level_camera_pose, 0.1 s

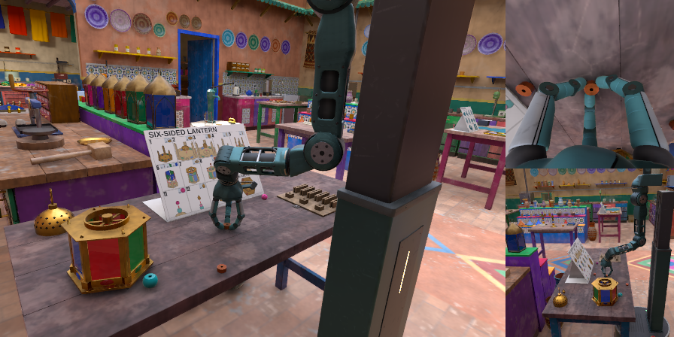R -57 451 871, 0 100 0, -1 0 -100, 19, tips 0 -15 152, 17 10 152, -16 9 152. Base. Camera 466, 2 29 96, 100 -6 0
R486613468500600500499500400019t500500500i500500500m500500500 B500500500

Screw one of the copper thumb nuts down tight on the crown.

R486611468500600500501500400004t500505498i493496497m507496497
